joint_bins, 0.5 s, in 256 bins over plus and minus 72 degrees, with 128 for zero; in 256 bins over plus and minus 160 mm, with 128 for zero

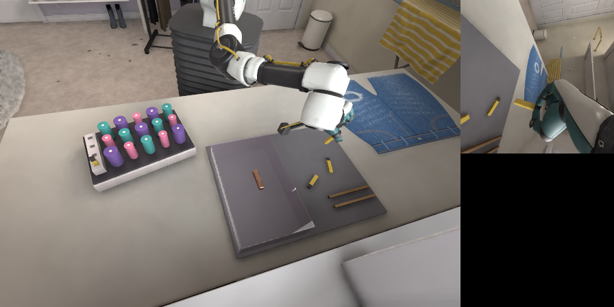R joints 44 67 61 106 -92 -124, 512 -579 170, 69 3 -72, -4 100 0, 2, tips 18 34 106, 19 57 108, 7 45 62, -10 43 56, -22 42 51. Torso joints 226. Base. Camera 264 -1056 621, -8 57 -82, 97 24 8

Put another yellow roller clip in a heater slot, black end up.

128 128 128 128 128 128 0 128 128 128 128 128 128 128 128 128 128 128 128 128 128 128 128 127 126 125
